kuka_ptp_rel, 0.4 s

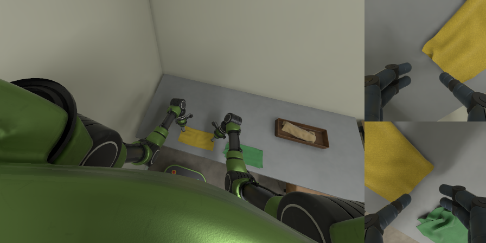R joints -9 5 78 23 -105 47, 448 -135 881, 10 -8 -99, 79 -59 13, 43, tips 0 -31 146, 12 30 146, -12 30 146. L joints -7 6 77 24 -106 47, 454 146 882, 10 8 -99, -78 -62 -12, 43, tips 0 31 146, 12 -29 147, -12 -30 147. Torso joints 822. Base. Head 18 66. Camera 90 18 1804, 39 13 -91, 30 -95 0

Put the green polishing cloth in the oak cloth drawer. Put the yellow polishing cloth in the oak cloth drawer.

R: PTP_REL {A1 3.61, A2 -3.16, A3 3.32, A4 5.76, A5 4.30, A6 10.19}
R: GRIP(44.0)
L: PTP_REL {A1 3.42, A2 -2.88, A3 3.31, A4 5.56, A5 4.54, A6 10.97}
L: GRIP(43.9)
